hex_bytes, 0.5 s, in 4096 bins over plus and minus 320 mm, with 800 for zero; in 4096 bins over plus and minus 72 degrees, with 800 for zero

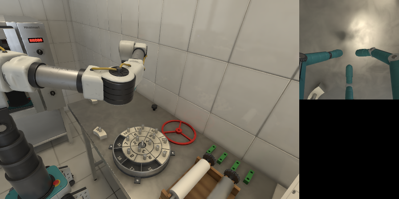R -105 451 757, -1 100 0, -76 0 -65, 32, tips 0 -22 199, 19 11 199, -20 12 200. Base. Camera 543, 4 51 86, 100 -7 0

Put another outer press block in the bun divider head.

4ED6A280881B7F3B78D10800800800800800800800800800800800800
